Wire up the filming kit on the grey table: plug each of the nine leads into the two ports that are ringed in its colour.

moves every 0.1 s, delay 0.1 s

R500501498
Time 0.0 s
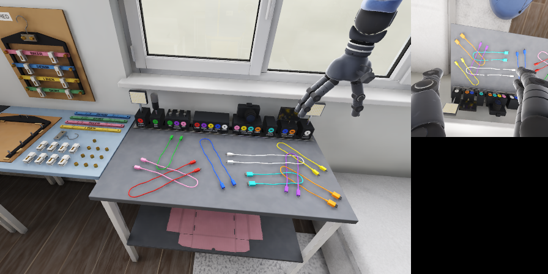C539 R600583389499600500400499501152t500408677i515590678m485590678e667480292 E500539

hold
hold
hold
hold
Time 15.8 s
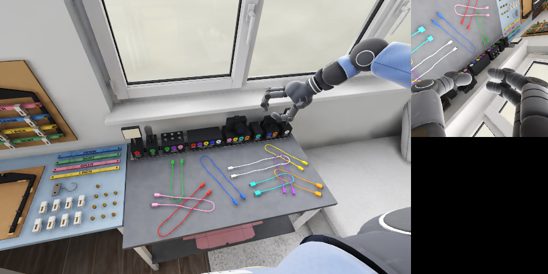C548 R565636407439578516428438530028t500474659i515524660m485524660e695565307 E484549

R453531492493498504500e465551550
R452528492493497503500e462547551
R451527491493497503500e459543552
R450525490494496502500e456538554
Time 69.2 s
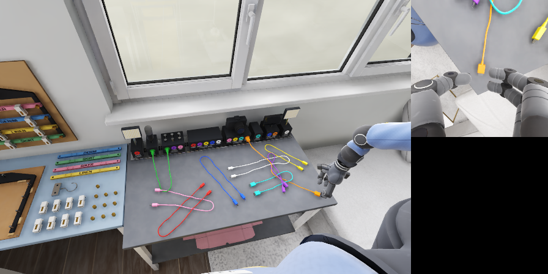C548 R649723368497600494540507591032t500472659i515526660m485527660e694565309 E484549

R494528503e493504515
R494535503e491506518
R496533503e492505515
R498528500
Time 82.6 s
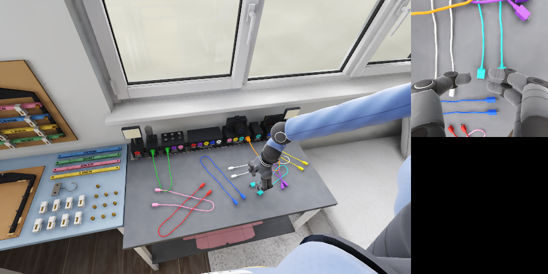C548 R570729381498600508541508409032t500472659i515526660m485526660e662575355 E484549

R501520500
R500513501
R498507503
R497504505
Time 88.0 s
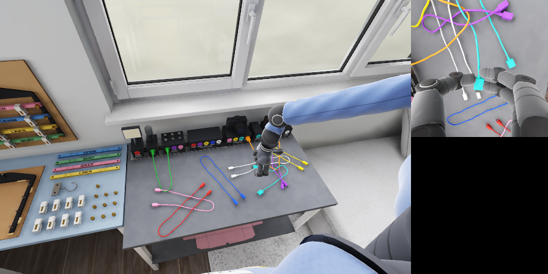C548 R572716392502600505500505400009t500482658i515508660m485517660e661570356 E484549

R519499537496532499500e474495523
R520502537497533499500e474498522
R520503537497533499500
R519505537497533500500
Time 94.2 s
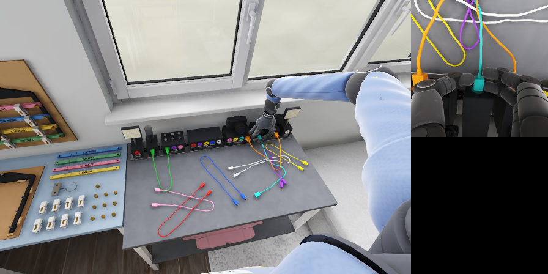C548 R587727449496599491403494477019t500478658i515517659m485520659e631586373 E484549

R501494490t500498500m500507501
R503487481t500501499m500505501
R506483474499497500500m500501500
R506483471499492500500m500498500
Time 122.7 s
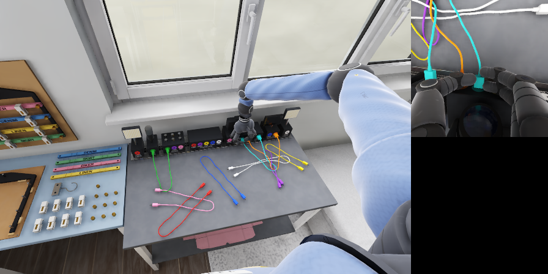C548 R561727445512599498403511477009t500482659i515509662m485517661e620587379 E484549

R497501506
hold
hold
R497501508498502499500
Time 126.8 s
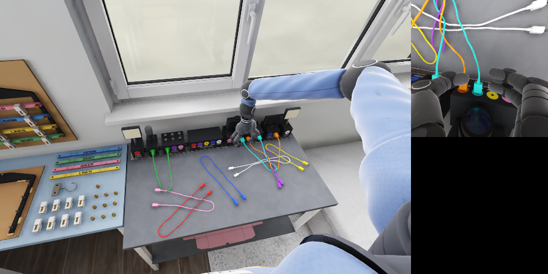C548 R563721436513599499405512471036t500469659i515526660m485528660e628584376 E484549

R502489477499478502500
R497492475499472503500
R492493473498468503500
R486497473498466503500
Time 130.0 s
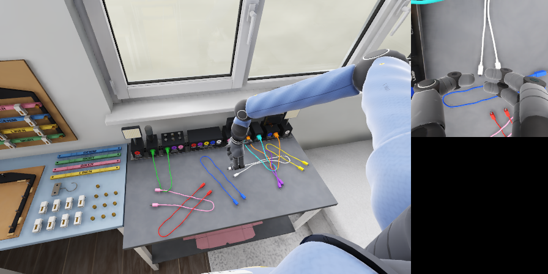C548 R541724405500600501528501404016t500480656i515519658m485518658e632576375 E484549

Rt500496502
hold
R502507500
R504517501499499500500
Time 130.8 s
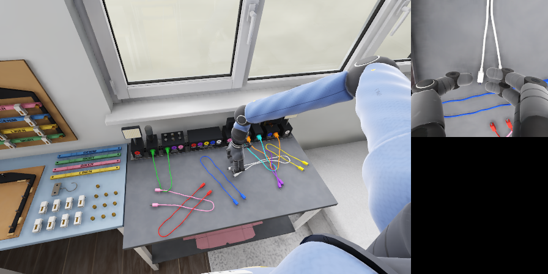C548 R543732405501600500530500405024t500476659i515522660m485522660e630581376 E484549

R500513502
R498508505
R497504508e471496514
R498502510e472494514
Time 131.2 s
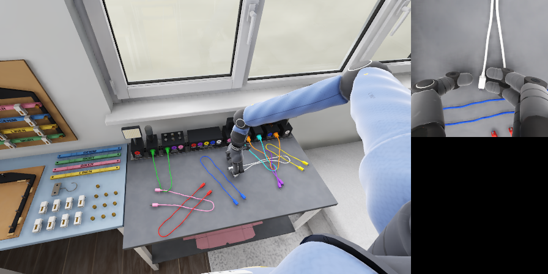C548 R543738406501600500532500405024t500476659i515522660m485522660e628584376 E484549

R499503508e473496513
R500507503e474499512
R500507500
hold
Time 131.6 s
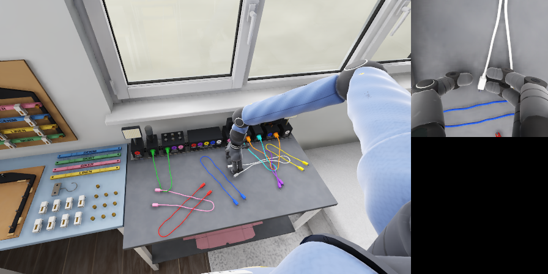C548 R542739409500600500531500405024t500476658i515522660m485523660e626584377 E484549

hold
hold
Rt500506500i500495500m500495500
hold
Ri500495500
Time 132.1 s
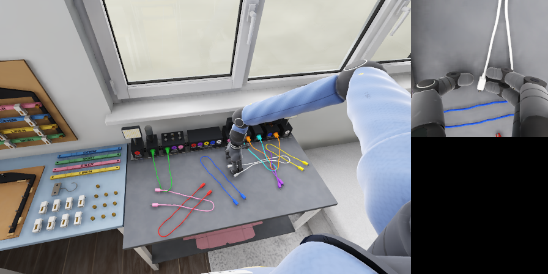C548 R542739409500600500531500405019t500479658i515520660m485520660e625584377 E484549

Rt500503500i500495500m500495500
Ri500495500
Rt500502500i500495500m500496500
Rt500503500i500495500m500496500
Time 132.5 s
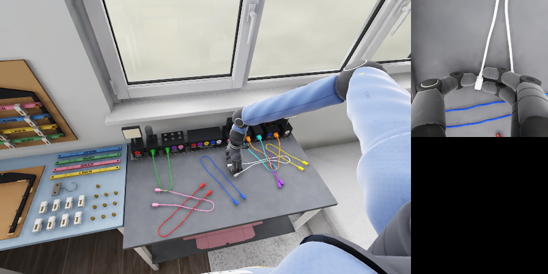C548 R542739409500600500531500405010t500483658i515515660m485516660e625584377 E484549

Rt500498500i500495500m500500501
Ri500498500m500501500
R501504500t500507497i500495497m500495498
Rt500515493i500490494m500489495
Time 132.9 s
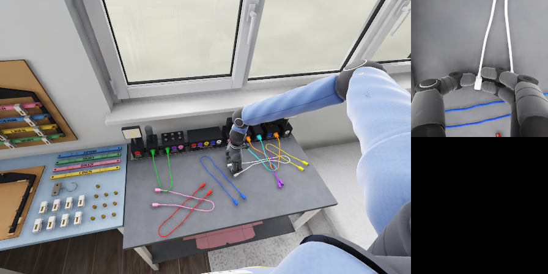C548 R542739409501600500531500405009t500481658i515511660m485514660e625584377 E484549

Rt500519489i500486491m500485492
Rt500518489i500485492m500484492
hold
Ri500486492
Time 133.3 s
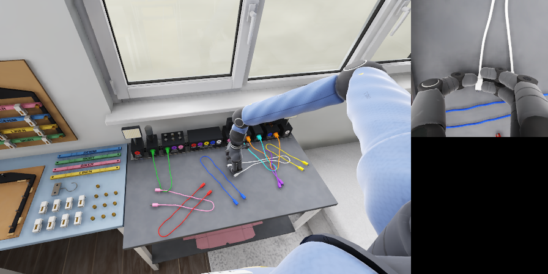C548 R542739409500600500532500405005t500485658i515510659m485514659e625584377 E484549

Rt500518489
hold
R501497499
R500485499
R500471500501503500500
R500461500501508500500
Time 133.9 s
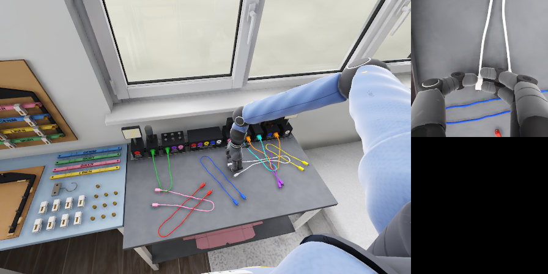C548 R542735409500600500531500405004t500485658i515510659m485514660e627583377 E484549

R504455501501514500500e495471508
R511450503501519500500e499469506
R524454507502522500500e505470502
R540467511502523499500
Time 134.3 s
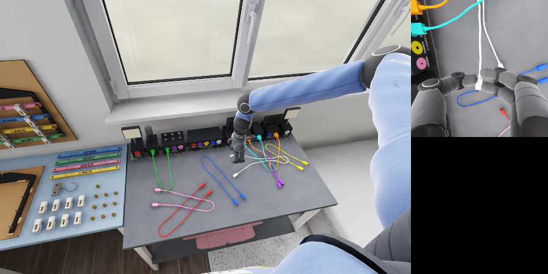C548 R545714410501600503510503401004t500485658i515510659m485514660e636573374 E484549

R552481514501523499500
R556492515501523499500
R558498516502523499500e507490496
R558499516502523498500
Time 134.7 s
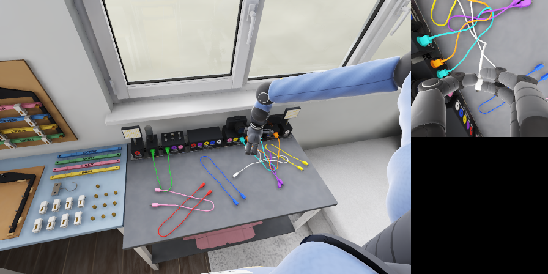C548 R566706416503600506477506403004t500485658i515510659m485514660e650567365 E484549

R556500516502522498500
R556502516501523498500
R557505516501523498500e502494499
R557508517501523498500e499493502
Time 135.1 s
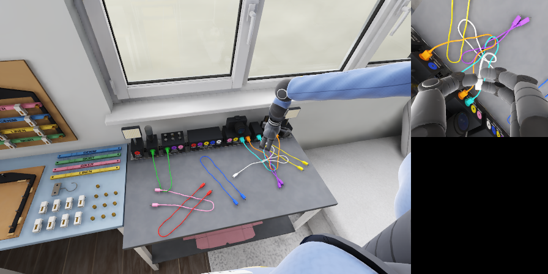C548 R590706423508600506447509416004t500485658i515510659m485514660e660567357 E484549

R556511518501523497500
R557514517501523497500
R554514517501522497500
R556515517501523497500
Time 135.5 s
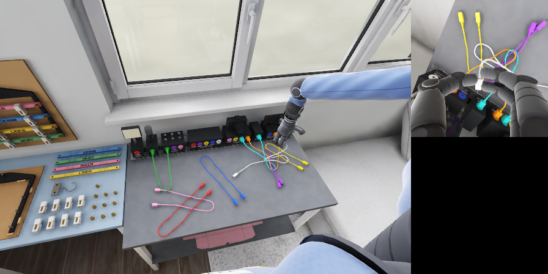C548 R611708429512599504425512435004t500485658i515510659m485514660e663568354 E484549

R552517521501523497500e488500511
R547521527501523497500e480502518
R534524532500520497500
R518527532500515498500
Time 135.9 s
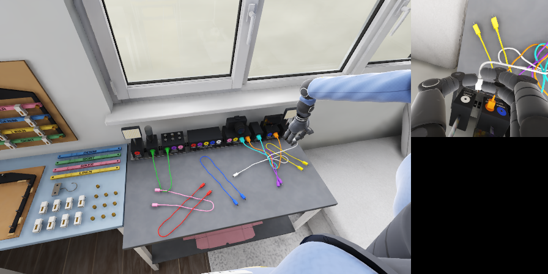C548 R635716439517599500407516466004t500485658i515510659m485514660e660573356 E484549

R504524530500509498500
R498520524
R497514516
R498509507
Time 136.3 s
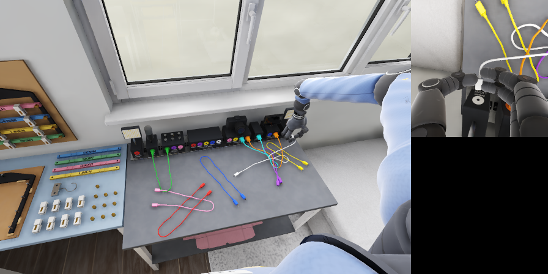C548 R637724450518598498404517477004t500485658i515510659m485514660e646582365 E484549

hold
R500503501
hold
hold
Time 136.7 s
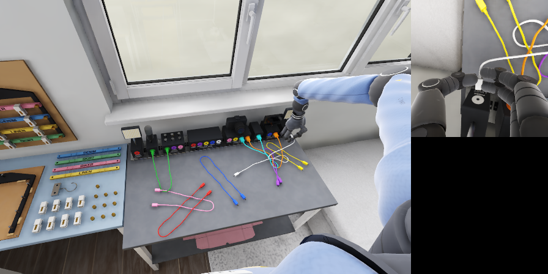C548 R637725451519598498404518476004t500485658i515510659m485514660e644584366 E484549

hold
R500504502
hold
R500504502
hold
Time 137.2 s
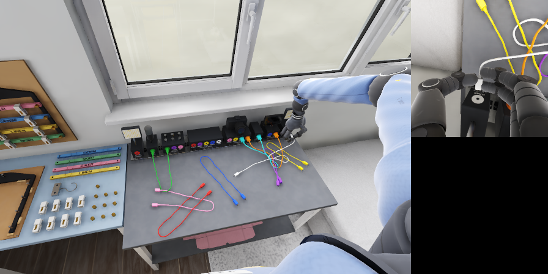C548 R637725451519598498405518476004t500485658i515510659m485514660e644584366 E484549

hold
R499504505
R498506509
R496507511
R497507511499499500500
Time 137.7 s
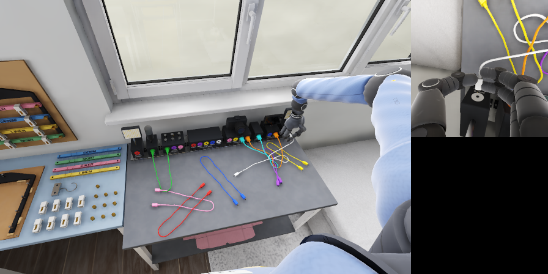C548 R636726453519598498405518476004t500485658i515510659m485514660e641585368 E484549

R498506510
R499506508500500500500
R500506506
R499505506
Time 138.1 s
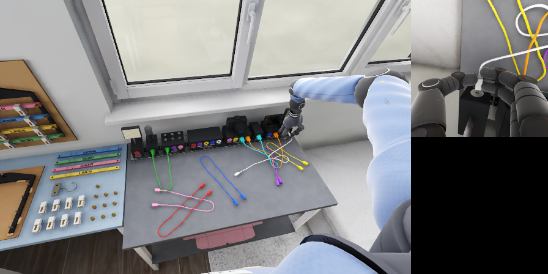C548 R635727456519598498405518475004t500485658i515510659m485514660e637587370 E484549

R499504506
R499504506
R499503506t500519488i500485492m500483491
R499502506
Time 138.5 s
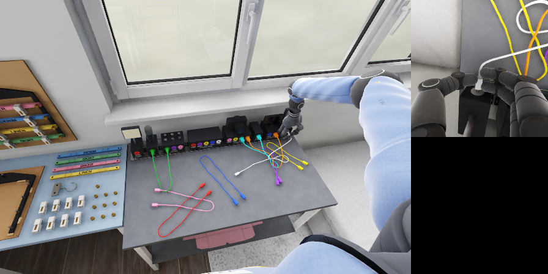C548 R635727458519598498405518475004t500485658i515510659m485513660e635588371 E484549

R499502506
hold
R499503505
hold
hold
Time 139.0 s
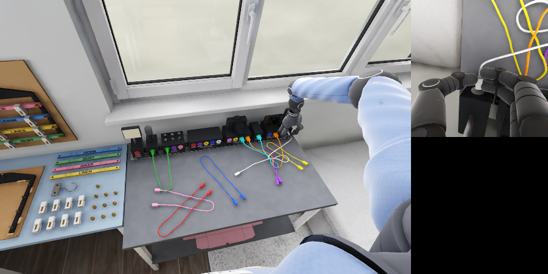C548 R635727458519598498405518475004t500485659i515510659m485513660e634589371 E484549

R497503508
R496503511
R495503513
R495503513
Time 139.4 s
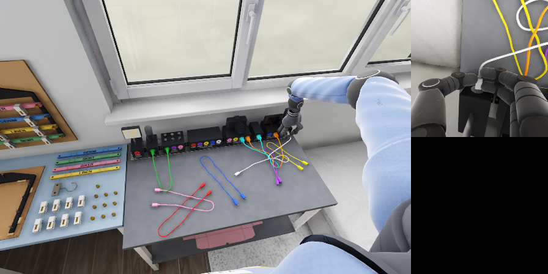C548 R635727459519598498405518475004t500485659i515510659m485513660e633589372 E484549

R495503512498500500500
R495503512497501500500
R497503508
R498504505501502501500
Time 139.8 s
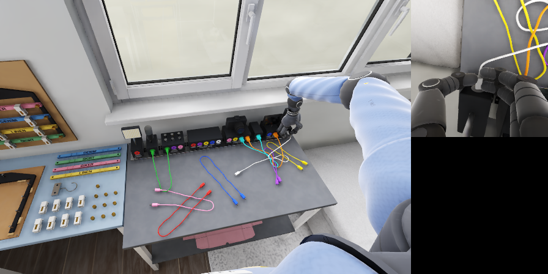C548 R635727461519598497405518474004t500485659i515510660m485513660e629591374 E484549

R498503504502502501500
hold
R497503505
hold
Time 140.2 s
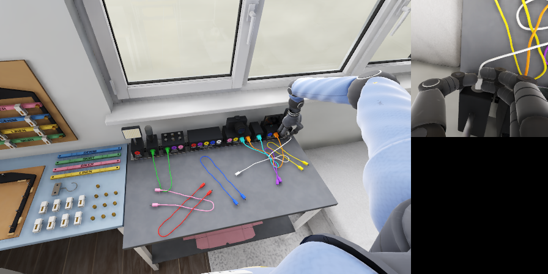C548 R635727460519598499405518475004t500485659i515509659m485513660e633589372 E484549

hold
R497503503
R498503501
R499503500
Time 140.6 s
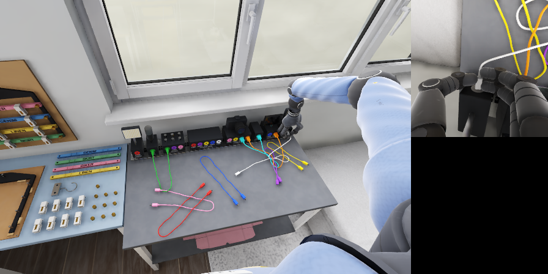C548 R635727459519598499405518475004t500485659i515509659m485513660e633589371 E484549

hold
hold
R498503502t500517488i500487492m500485491
R498503504t500507494i500497497m500495496
Rt500496498i500509500m500506499
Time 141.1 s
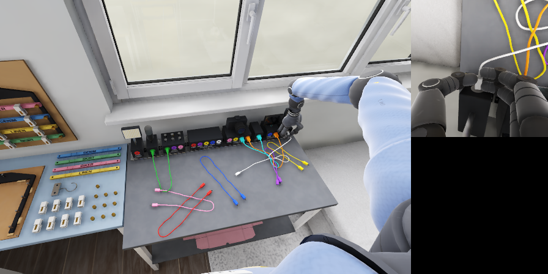C548 R635727459519598499405518475004t500485659i515509659m485513660e634589371 E484549

R498503503t500491500i500513501m500509500
R498503502t500491501i500513502m500510500
R499502500t500494501i500507501m500509500
R501495491t500498500i500502500e519469498
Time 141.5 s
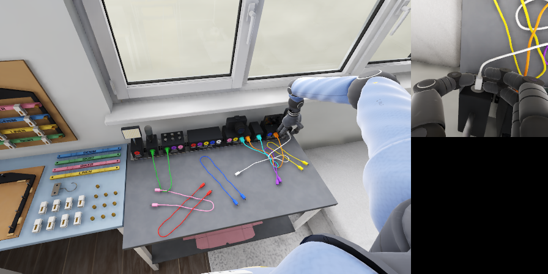C548 R635727459519598499405518475020t500477659i515521660m485520660e633589371 E484549

R504487481499500500500m500504500
R507482472499497501500m500499500
R505482469499493502500t500501500m500497500
R496483464499486502500
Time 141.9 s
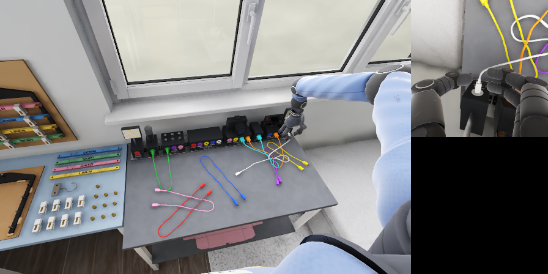C548 R636722452519598499405518473027t500475658i515523660m485526660e644582366 E484549

R482486463499478503500
R466492464499473504500
R454497468498470504500e513476493
R447501471497469504500e503480500
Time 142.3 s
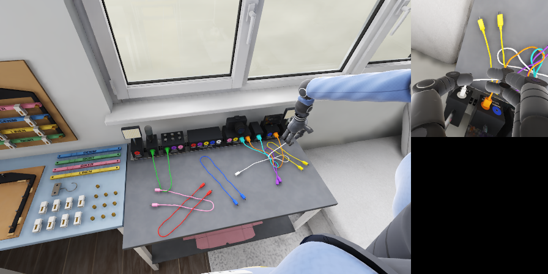C548 R629715438516599504416516448024t500476658i515523660m485523660e660572356 E484549

R446502472497468504500e497484505
R446503472497469504500e492487509
R447505472497469504500e486491514
R446506473497469504500e481493518
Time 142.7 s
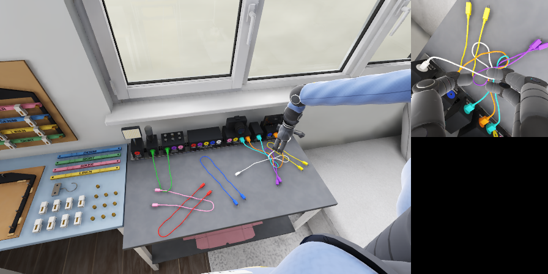C548 R607715426510599507447512416024t500476658i515523660m485523660e663569354 E484549

R446508472497468503500e476495522
R446510472496469503500e471496526
R447512473496469502500e466498529
R447513474496469502500e459498533
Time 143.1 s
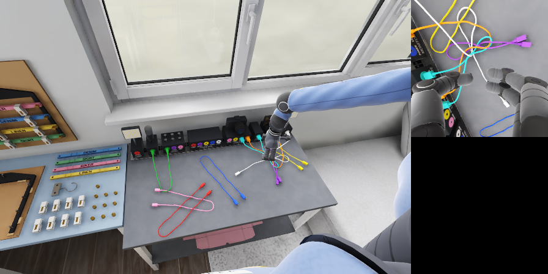C548 R585716415504600507489507401024t500476658i515523660m485523660e659568358 E484549

R447514474496469502500
R449513475496470501500
R453512475497472501500
R460510479497476501500
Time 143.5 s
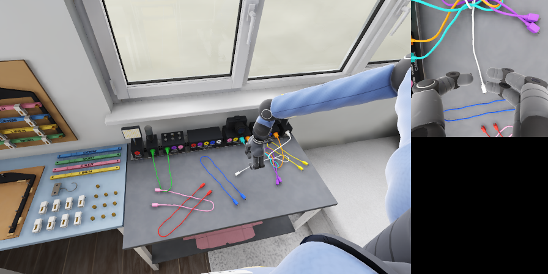C548 R563721404501600503533502406024t500476658i515523660m485523660e648571366 E484549

R470509484498482500500e451499530
R483506491498490500500
hold
hold
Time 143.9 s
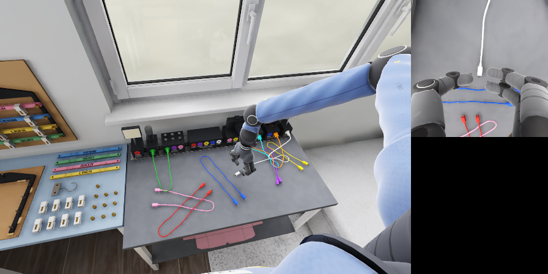C548 R550724397501600500558500418024t500476658i515523660m485523660e639572372 E484549

hold
R500502500
hold
R499501499
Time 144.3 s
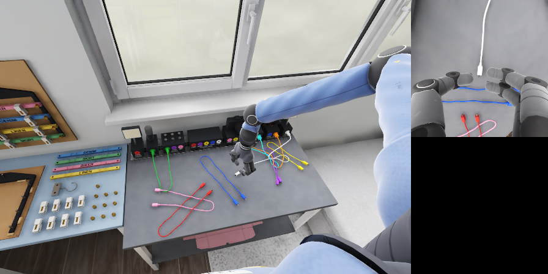C548 R550724397500600500557500418024t500476658i515523660m485523660e639572372 E484549

hold
hold
hold
R503515501500499501500
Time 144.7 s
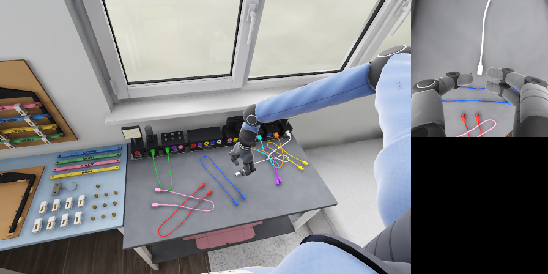C548 R550724397500600500557500418024t500476658i515523660m485523660e639572372 E484549

R505527501500498501500
R505534501500498500500
R502531502500498500500
R501526500
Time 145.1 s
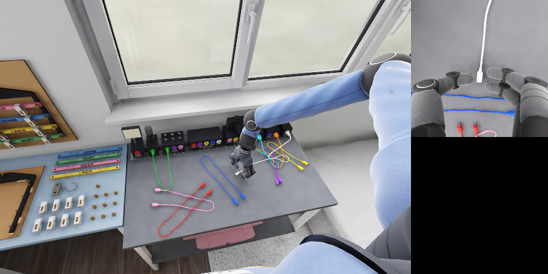C548 R551733397500600500559500419024t500476658i515523660m485523660e637577372 E484549

R501519499e471503515
R501510499e474499514
hold
hold
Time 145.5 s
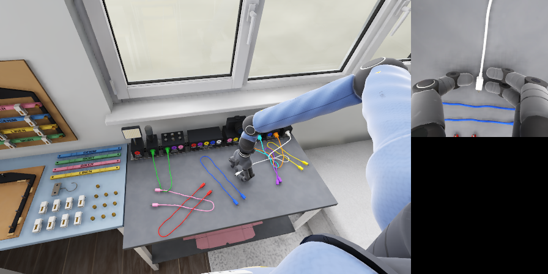C548 R551739397500600500560500420024t500477658i515523660m485523660e635580373 E484549

Rt500503501i500496501m500496501
hold
Rt500503500i500495500m500496500
Rt500503500i500495500m500495500
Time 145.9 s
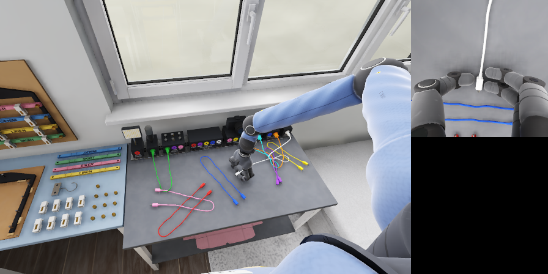C548 R551739398500600500560500420019t500479658i515520660m485520660e635581373 E484549

Rt500503500i500495500m500495500
Rt500503500i500495500m500495500
Rt500503500i500495500m500495500
Rt500503500i500495500m500496500
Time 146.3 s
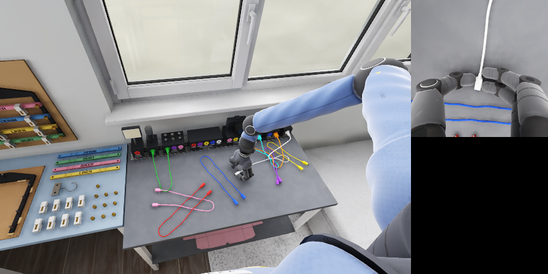C548 R551739397500600500560500420010t500482658i515514660m485514660e635581373 E484549

Rt500498500i500495500m500501500
Rt500498500i500495500
Ri500495500
Ri500495500
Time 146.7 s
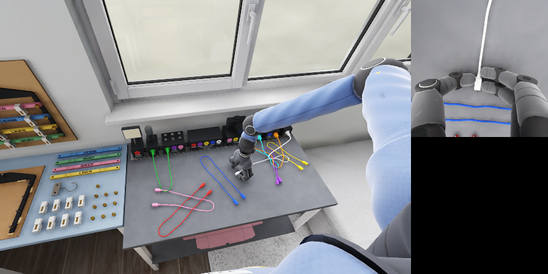C548 R551739397500600500560500420009t500481658i515510660m485514660e635581373 E484549

Ri500495500
Rt500505499i500498499m500497499
R500504500t500512495i500493495m500491496
Rt500519490i500487492m500486493
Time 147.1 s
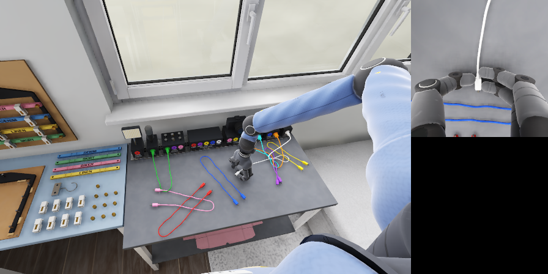C548 R551739397500600500560500420008t500481658i515507660m485515660e634581373 E484549

Rt500519489i500485491m500485492
hold
hold
R503492502m500485492
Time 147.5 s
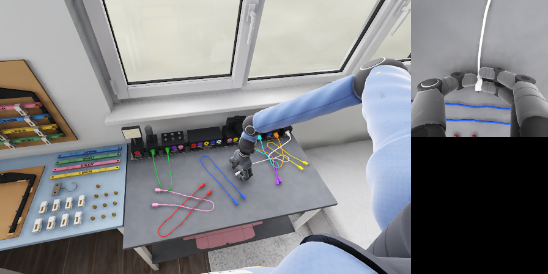C548 R551739397500600500560500420004t500485657i515508659m485514659e634581373 E484549

R506481505500501500500
R507476506500506500500t500516491i500485492m500486493
R506478505499511500500t500513493i500488494m500488495
R504478505499519500500t500512494m500489495
